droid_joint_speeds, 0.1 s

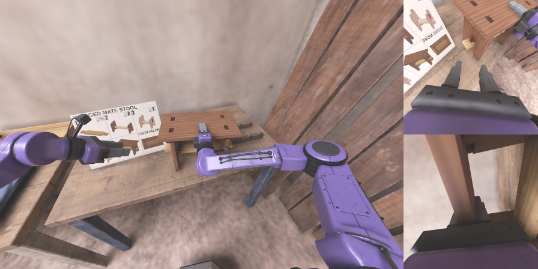R joints 92 36 74 114 -37 100 163, 624 -99 244, 100 -8 0, 0 0 -100, 22. L joints 136 79 55 120 98 53 -26, 520 219 268, 51 -57 -65, -74 -67 1, 42. Torso joints 670. Base. Head -9 41. Camera 135 -14 634, 75 -12 -65, -16 -99 0

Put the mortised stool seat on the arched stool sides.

[-0.09, 0.04, -0.06, -0.04, -0.06, -0.17, 0.11, 1.00, 0.00, 0.00, 0.00, 0.00, 0.00, 0.00, 0.00, 0.55, -0.001, 0.000, 0.000, 0.00, 0.00, 0.00]
